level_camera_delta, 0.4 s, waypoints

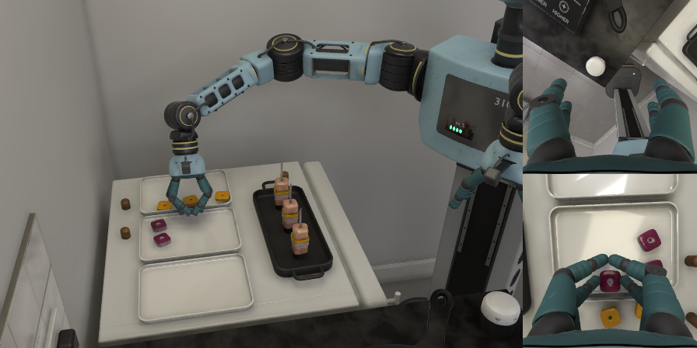R -174 785 1018, 6 91 -41, -99 0 -14, 0, tips 19 -9 128, 19 6 126, -19 22 131, -19 -21 131. L 378 553 700, 0 100 0, -71 0 70, 112, tips 19 66 131, 19 -66 131, -19 -66 131, -19 66 131. Base. Camera 837, -1 56 83, 100 1 0

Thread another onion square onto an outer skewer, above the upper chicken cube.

R596416523501501500500t500501499i500498499m500484495r500516495 L501500500500500500500 B500500500
